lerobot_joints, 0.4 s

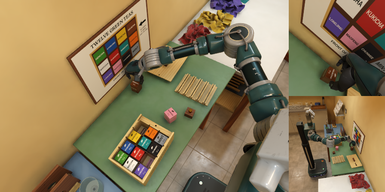R joints 102 51 -115 89 69 -44 48, 659 -234 87, 3 1 -100, 100 6 3, 36, tips 15 12 124, 15 81 125, 7 44 74, -10 40 66, -22 39 59. Torso joints 626. Base. Camera 220 189 887, 36 -39 -85, -82 -57 -9
{"j1.pos": 101.5, "j2.pos": 51.1, "j3.pos": -114.5, "j4.pos": 89.4, "j5.pos": 69.1, "j6.pos": -44.3, "j7.pos": 47.8, "grip.pos": 37, "thumb_x.pos": 14.9, "thumb_y.pos": 11.8, "thumb_z.pos": 124.4, "index_x.pos": 14.7, "index_y.pos": 81.3, "index_z.pos": 125.4, "middle_x.pos": 6.5, "middle_y.pos": 44.0, "middle_z.pos": 74.1, "ring_x.pos": -9.9, "ring_y.pos": 40.3, "ring_z.pos": 66.0, "little_x.pos": -21.6, "little_y.pos": 39.0, "little_z.pos": 59.3, "t1.pos": 625.9, "forward.pos": 0.0, "left.pos": 0.0, "turn_left.pos": 0.0}

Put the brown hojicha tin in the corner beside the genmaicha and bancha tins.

{"j1.pos": 100.8, "j2.pos": 51.0, "j3.pos": -114.5, "j4.pos": 89.1, "j5.pos": 68.8, "j6.pos": -43.7, "j7.pos": 48.0, "grip.pos": 38, "thumb_x.pos": 14.9, "thumb_y.pos": 12.0, "thumb_z.pos": 124.4, "index_x.pos": 14.7, "index_y.pos": 81.5, "index_z.pos": 125.4, "middle_x.pos": 6.6, "middle_y.pos": 44.0, "middle_z.pos": 74.2, "ring_x.pos": -9.9, "ring_y.pos": 40.3, "ring_z.pos": 66.1, "little_x.pos": -21.3, "little_y.pos": 39.1, "little_z.pos": 58.6, "t1.pos": 625.9, "forward.pos": -0.1, "left.pos": -0.2, "turn_left.pos": 0.0}
